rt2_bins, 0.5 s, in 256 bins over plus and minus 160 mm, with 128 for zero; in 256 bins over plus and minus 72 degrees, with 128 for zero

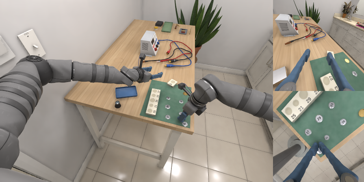R 508 -119 25, 10 14 -99, 81 -58 0, 2. L 742 59 105, 79 -45 -42, -49 -87 -1, 64. Camera 98 19 605, 67 16 -72, 23 -97 0

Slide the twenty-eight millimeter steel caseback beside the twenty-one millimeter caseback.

0 128 131 123 128 128 132 243 128 128 128 128 128 128 123
